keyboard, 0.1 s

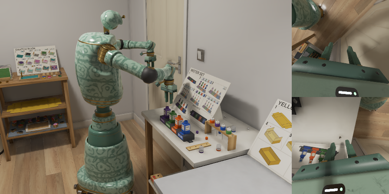R 138 632 1704, 1 100 0, -63 0 78, 32. L 28 552 2290, 0 100 -1, 61 0 80, 46. Base. Camera 691, -1 33 94, 100 3 0

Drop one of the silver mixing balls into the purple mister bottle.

R> f1
